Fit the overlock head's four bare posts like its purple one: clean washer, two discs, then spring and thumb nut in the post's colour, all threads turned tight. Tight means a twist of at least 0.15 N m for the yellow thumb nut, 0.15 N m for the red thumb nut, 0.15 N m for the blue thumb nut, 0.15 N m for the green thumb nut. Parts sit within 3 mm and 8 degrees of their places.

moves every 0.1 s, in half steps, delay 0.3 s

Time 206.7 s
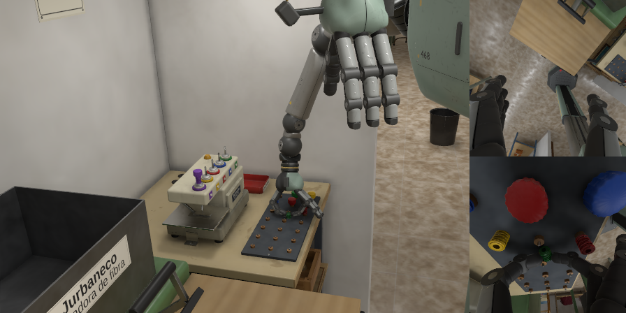C522 R532700604491593465595497468013t500482629i523603629m500513631r477602629e570562626 L537547406501600500484500599126t500576645i523426647m500426647r477426647e608471380

R502494500i500495503r500494505
R502490500t500503499i500498502r500494505
R502484500r500493505
R502478498502498500500t500504499i500495503r500496503
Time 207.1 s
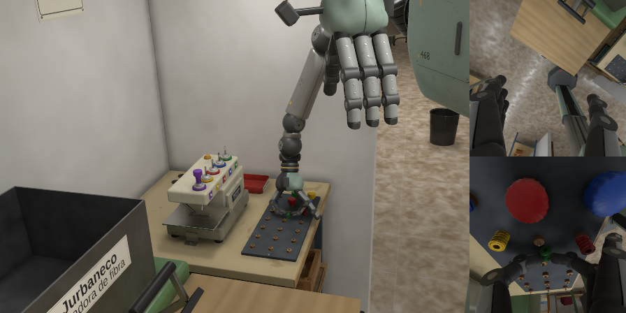C522 R532700604491593465595497468010t500483628i523593637m500511630r477596635e570562626 L537547406501600500484500599126t500576645i523426647m500426647r477426647e608471380

R502468498511496504500t500503499i500496502r500499500
R498454500522492510500t500502499i500499501m500497499r500501499
R489438506533488514500i500499500r500503498
R476424513542486516500i500500499r500500499
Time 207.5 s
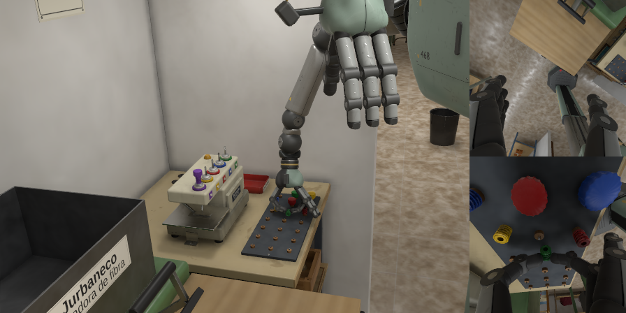C522 R532695604491594468595499469009t500484629i523589640m500511630r477590639e572558628 L537547406501600500484500599126t500576645i523426647m500426647r477426647e608471380

R467422519546484516500i500502498r500499500
R459426522547484513500i500502499r500501499
R456430525549486511500t500503499r500499500
R454432525549486509500i500498501m500496498r500498501
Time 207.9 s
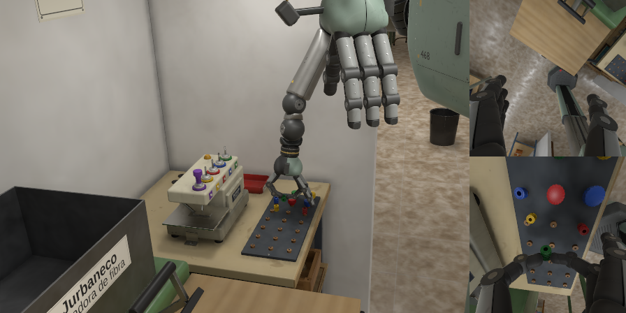C522 R528681607482598495597517481009t500484629i523588639m500511631r477590638e578548633 L537547406501600500484500599126t500576645i523426647m500426647r477426647e608471380

R456432525548486507500i500497502m500495498r500496503
R456432525550486505500t500504498i500497502m500494497r500495503e451498481
R456430525551486502500i500495503r500495503e437502471
R456432527551488502500i500496502e430504465
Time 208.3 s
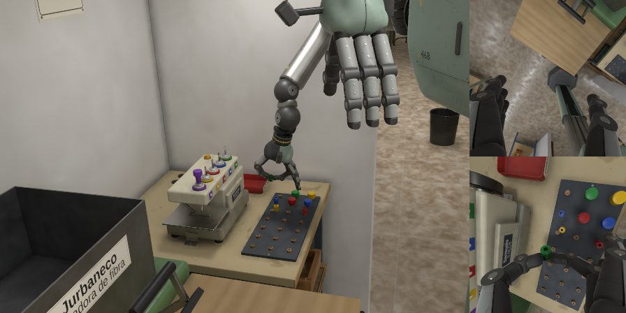C522 R518666614474593527596527500009t500484629i523589639m500511631r477589639e576546633 L537547406501600500484500599126t500576645i523426647m500426647r477426647e608471380

R452438528551490500500r500497502
R448442528549492499500i500497501r500497501
R452456528544494497500
R458468525538496499500e429516440
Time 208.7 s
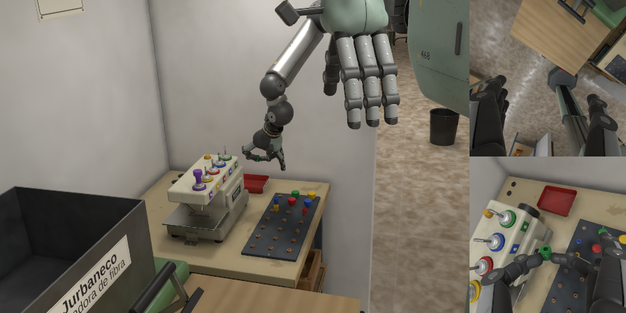C522 R508651620469576557595524520009t500484629i523584642m500511631r477585642e563547626 L537547406501600500484500599126t500576645i523426647m500426647r477426647e608471380

R462478524534496497500e418492426
R451482532540496494500t500503498m500495498e403486401
R437482541548498495500t500504498i500501500r500501500e406506384
R443490533540500496500m500494497e434526401
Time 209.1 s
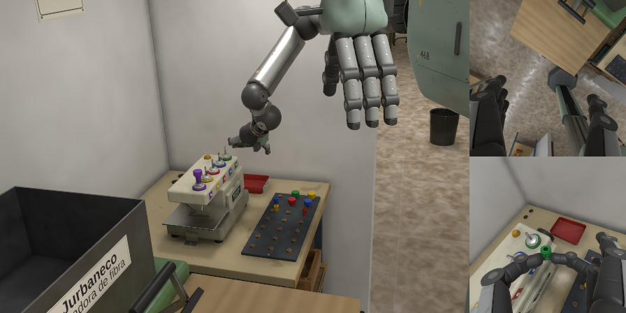C522 R498643626467558575594514530009t500484629i523582643m500511631r477582643e547547614 L537547406501600500484500599126t500576645i523426647m500426647r477426647e609471380

R461498522528500497500
R481502516514500497500i500499500r500499501
R492502512504500499500t500503498m500495497
Rt500502499i500502499m500496498r500502499
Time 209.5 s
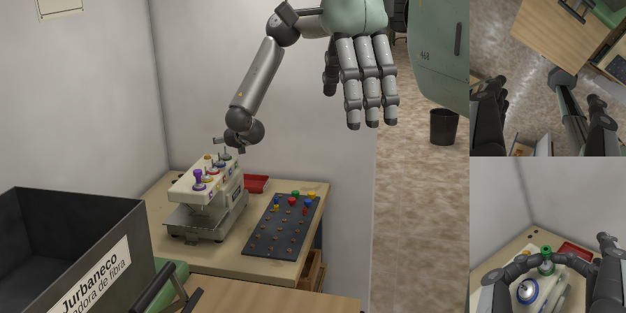C522 R485640634468536588594501533009t500484629i523583643m500511631r477583642e533551594 L536548405501600500484500599126t500576645i523426647m500426647r477426647e609471380

Ri500505497r500505497
Ri500506497r500506496
Ri500505497r500505497
hold
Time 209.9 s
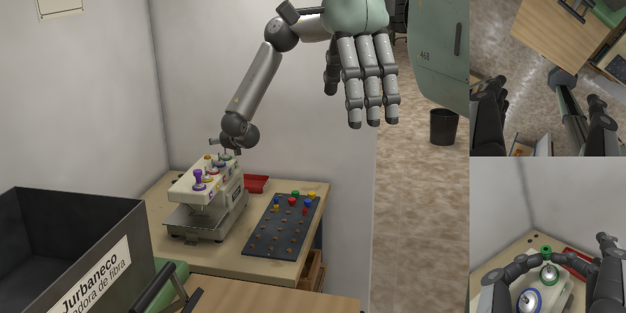C522 R484641636468534588594500533009t500484629i523584642m500511631r477584642e533552593 L537547406500600500484500599126t500576645i523426647m500426647r477426647e609471380

Ri500503498r500503499
R504498501
hold
R502498502
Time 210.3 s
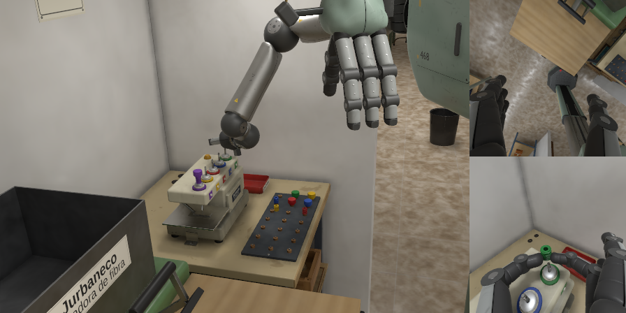C522 R484641635468535588594500533009t500484629i523589639m500511631r477589639e533552593 L537547405501600500484500599126t500576645i523426647m500426647r477426647e609471380

Rr500502499
hold
Rr500502498
Rr500503497
hold
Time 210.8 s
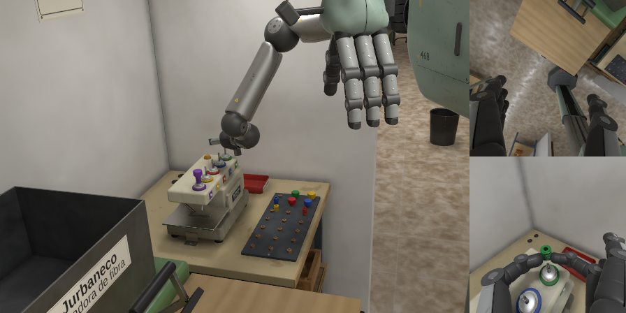C522 R484641636468535588594500533009t500484629i523590638m500511631r477593638e533552593 L537547406501600500484500599126t500576645i523426647m500426647r477426647e609471380

Rr500499501
hold
hold
R504508497r500499500
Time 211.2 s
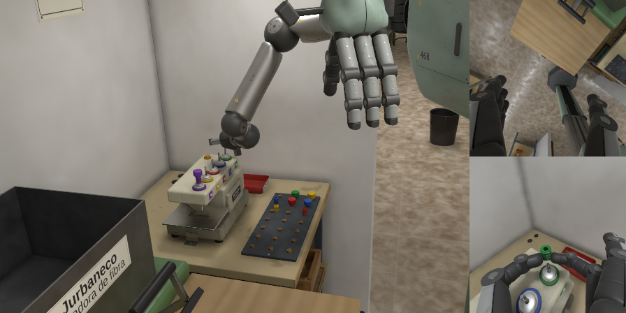C522 R484641636468535588594500533009t500484629i523590638m500511631r477595635e533552593 L537547406501600500484500599126t500576645i523426647m500426647r477426647e609471380

R506518497r500502499e503522495
R506518497e506524499
R504510499r500499501e504516501
Rr500499500
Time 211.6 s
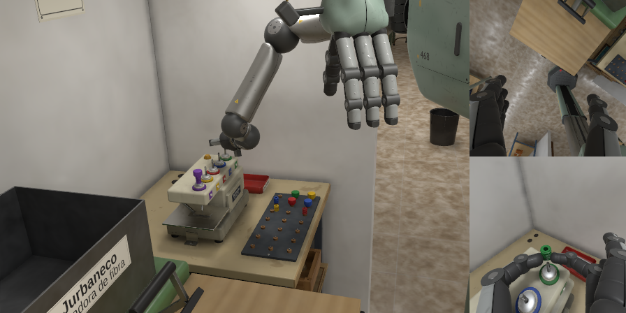C522 R484643635469535588594500533009t500484629i523590638m500511631r477592638e533554593 L537547406501600500484500599126t500576645i523426647m500426647r477426647e609471380

Rr500501499
Rr500501499
Rr500498501
hold
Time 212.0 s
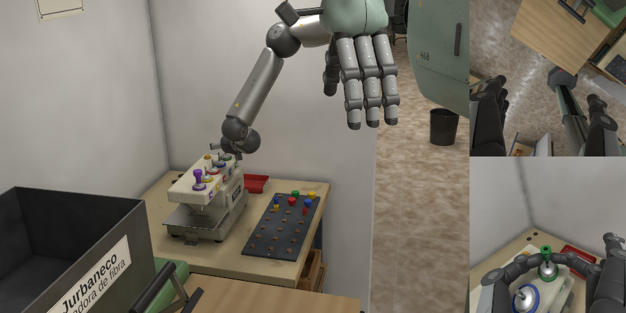C522 R485645635469535588594500533009t500484629i523590638m500511631r477592637e534556594 L537547406501600500484500599126t500576645i523426647m500426647r477426647e609471380

hold
R502500500
R502504500
R502506500
R502506500e504512501
R502510500e507516503
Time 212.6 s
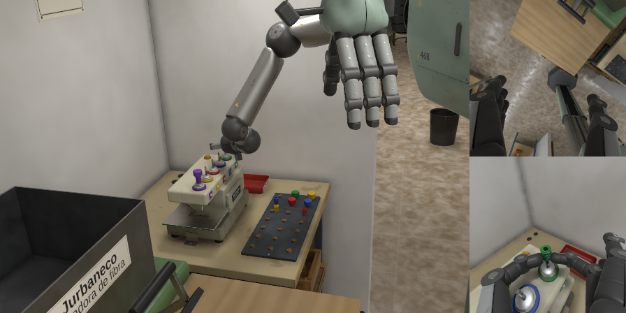C522 R484645635468535588594500533009t500484629i523590638m500511631r477590638e534556593 L537547406501600500484500599126t500576645i523426647m500426647r477426647e609471380

R502512502e506518501
R502514500e506518499
R504514499e504516497
R504514497e504516497
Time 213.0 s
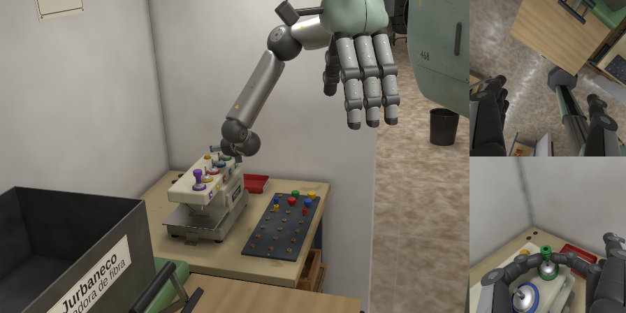C522 R484648636469535588594500533009t500484629i523590638m500511631r477590638e535559594 L537547406501600500484500599126t500576645i523426647m500426647r477426647e609471380

R502514498t500502499m500497498e504516497
R502510502t500501500m500499500e503514495
R504508499t500499500m500501500
R504504501
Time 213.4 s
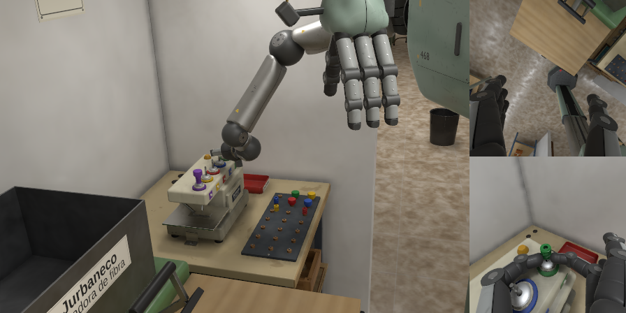C522 R484651635469534588594500533009t500484629i523590638m500511631r477590638e536562594 L537547405501600500484500599126t500576645i523426647m500426647r477426647e609471380

R502502502t500498500m500502500
R502500502t500498500m500502500
Rt500496500m500504500
Rt500493500i500504497m500508500r500504497
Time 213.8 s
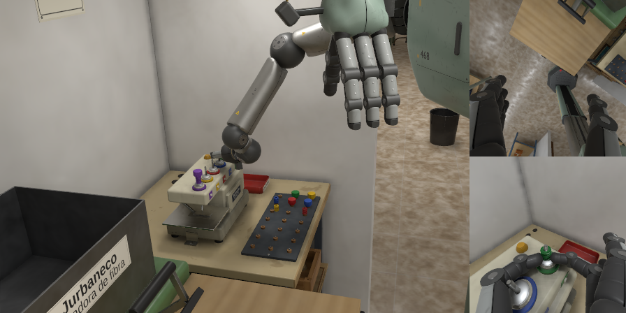C522 R484652635468534588594500533011t500483629i523590638m500512631r477590638e536563593 L537547405501600500484500599126t500576645i523426647m500426647r477426647e609471380

Rt500491500i500508495m500508500r500508494
Ri500508494r500509493
Rt500498500i500508494r500507495
R502494498t500502500i500505496r500505496
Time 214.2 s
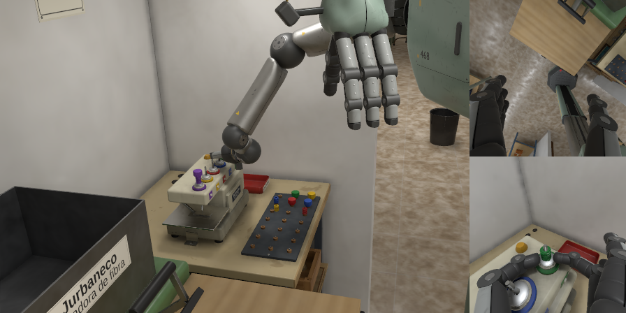C522 R484653636468534588594500533023t500477629i523594636m500518631r477593636e536564593 L537547406501600500484500599126t500576645i523426647m500426647r477426647e609471380

R502480498r500504497
R502462500
R502444500i500500499
R502434500t500501500e481442498
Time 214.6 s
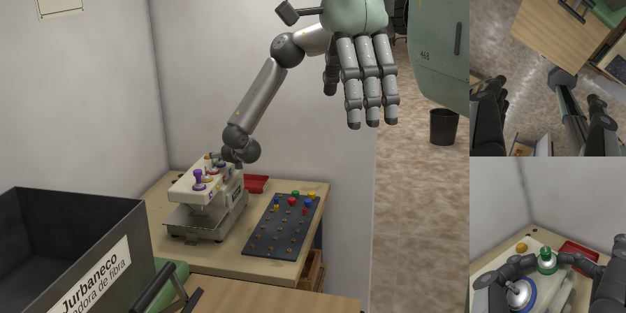C522 R484651635468535588594500534028t500476629i523602630m500521631r477601630e536563594 L537547406501600500484500599126t500576645i523426647m500426647r477426647e609471380

R502430500i500501499e467422478
R500430500i500504496e468420472
R502444502i500504496e482444481
R501462504e493464495
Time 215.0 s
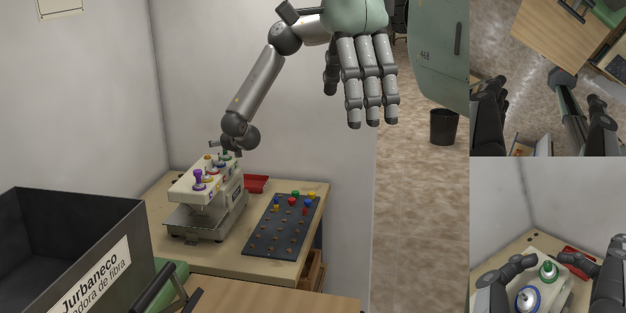C522 R484639635468535588594501534027t500477629i523599632m500521631r477603629e533550595 L537547406501600500484500599126t500576645i523426647m500426647r477426647e609471380

R501482504i500504497
R503494504
Ri500503497
hold
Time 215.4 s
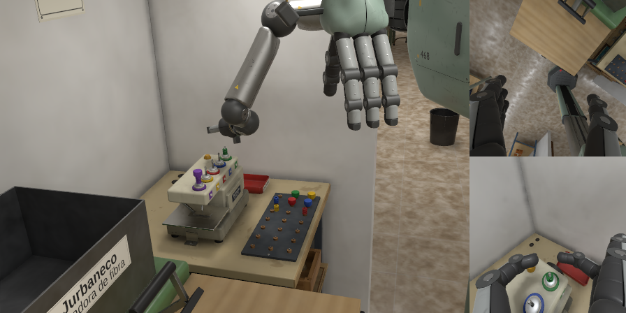C522 R484630636468535588594501534026t500477629i523600632m500521631r477603629e531541594 L537547405501600500484500599126t500576645i523426647m500426647r477426647e609471380

hold
R502498498
Rt500497503m500503503
Rt500484513m500516512
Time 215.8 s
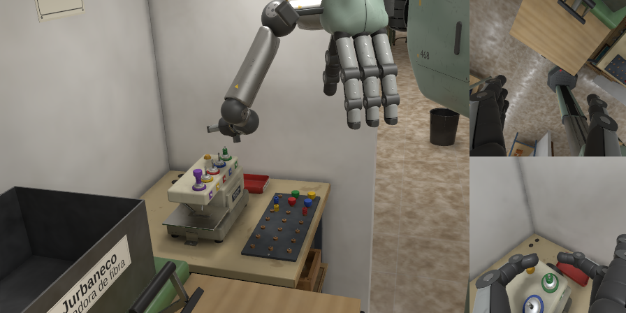C522 R484630636469535588594500533026t500477629i523603629m500521631r477603629e531541594 L537547406501600500484500599126t500576645i523426647m500426647r477426647e609471380

Rt500467518m500536517
Rt500454513m500546512
Rt500461505m500534505
Rm500521499
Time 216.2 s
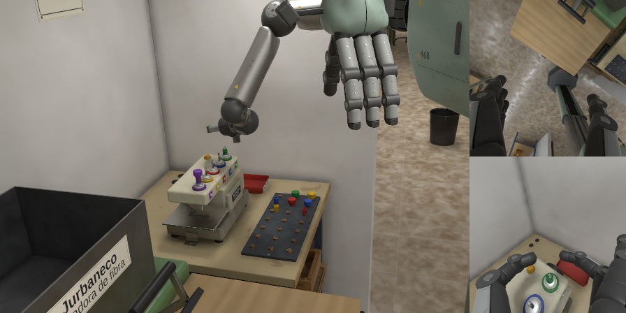C522 R484630636469535588594500533053t500465640i523603629m500536643r477603629e531541593 L537547406501600500484500599126t500576645i523426647m500426647r477426647e609471380

Rt500488497
hold
Rt500499499
R513496495493502503500t500503500m500496500
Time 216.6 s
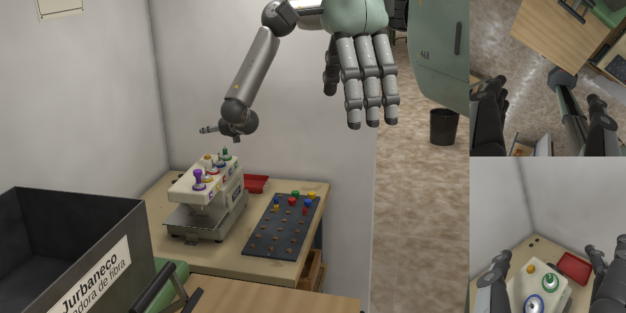C522 R484630636468535588594500533126t500427646i523603629m500572647r477603629e531541593 L537547406501600500484500599126t500576645i523426647m500426647r477426647e609471380

R528496488482506510500t500507500m500492500
R549496480471512516500t500509500m500490500e525466542
R566502475461518518500t500511499m500490499e538462560 Le493502503
R570516474455520519500t500509499m500490499e550472570
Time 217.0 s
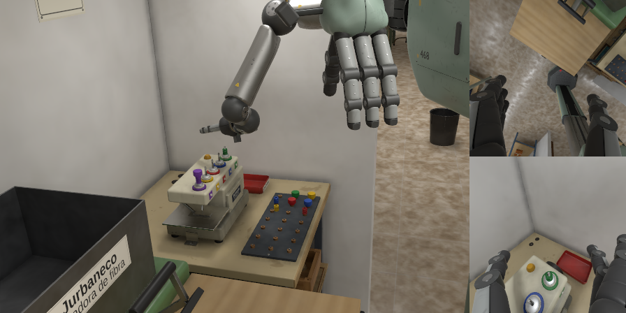C522 R487630635469539587595506531122t500429645i523603629m500569647r477603629e533539597 L537547405501600500484500599126t500576645i523426647m500426647r477426647e609471380

R568532474453524519500t500507500m500490500
R561548476454526517500t500506500m500489500e563514571
R551558478454528515500t500506500m500489500e575534573
R546564483456530513500t500507500m500489500e579542568
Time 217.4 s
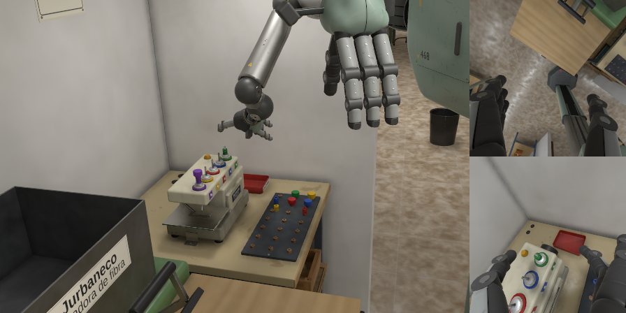C522 R501635628474561575596527512099t500440645i523603629m500557647r477603629e544533611 L537547406501600500484500599126t500576645i523426647m500426647r477426647e609471380

R540566486456532513500t500508500m500489500e577544552
R538566488457532510500t500508500m500488500e563526541
R537568489459534508500t500508500m500488500e546518526
R536570487458536504500t500509500m500488500e531516514
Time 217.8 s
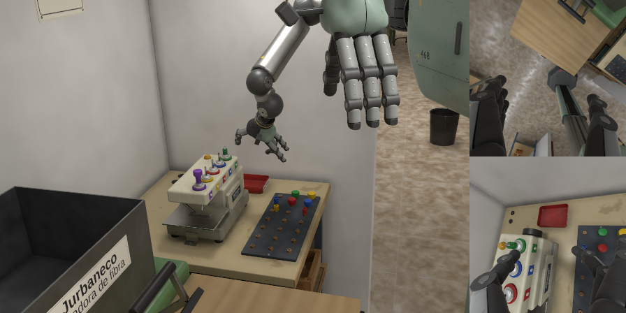C522 R511649624481581556591536479080t500446645i523603629m500544647r477603629e560541625 L537547406501600500484500599126t500576645i523426647m500426647r477426647e608471380

R536572487458538502500t500509500m500488500e525514511
R534572487459538500500t500509500m500488500e516512507
R533572490461538497500t500509500m500495500
R525570491462540495500t500510500m500495500
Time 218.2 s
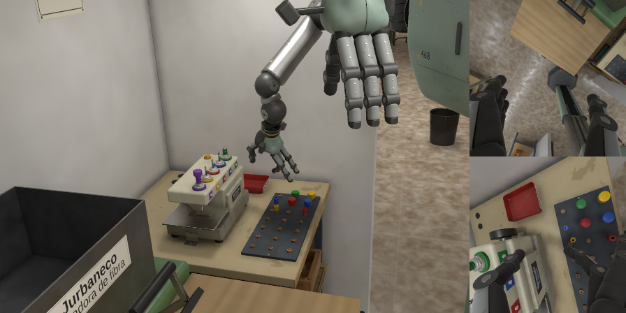C522 R518665621489594532579528445058t500455645i523603629m500531647r477603629e568545629 L537547406501600500484500599126t500576645i523426647m500426647r477426647e608471380

R517566495462542493500t500511500m500496500
R509550496470532494500t500512500
R506534499480522494500t500512500m500498500
R502518500489512498500t500503499i500498502m500494498r500498501
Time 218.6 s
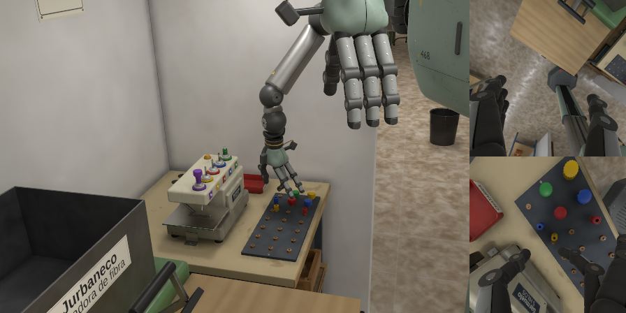C522 R523681619499600506558506419040t500465645i523603629m500523647r477603629e567549628 L537547406501600500484500599126t500576645i523426647m500426647r477426647e608471380

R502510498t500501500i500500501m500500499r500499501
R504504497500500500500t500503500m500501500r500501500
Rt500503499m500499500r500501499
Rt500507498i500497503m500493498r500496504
